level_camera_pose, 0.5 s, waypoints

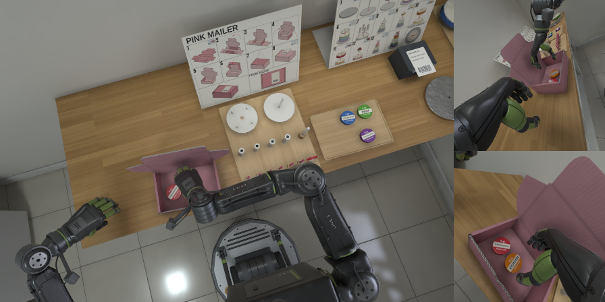R -138 947 91, -1 100 0, -58 0 81, 69, tips 15 5 125, 22 89 125, 4 89 126, -12 89 121, -27 91 109. L -371 886 -8, 18 97 19, -66 26 -70, 44, tips 15 -17 125, 21 -77 125, 4 -77 125, -12 -77 122, -28 -79 109. Base. Camera 1050, 0 97 22, 100 0 0
R465737273499600500442500581069t500500500i500500500m500500500r500500500l500500500 L407722248518597519434526430044t500500500i500500500m500500500r500500500l500500500 B500500500

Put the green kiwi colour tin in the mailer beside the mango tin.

R514726280499600500465500594071t500498500i500502500m500501500r500503500l499502499 L407722248517597519434526430045m500501500
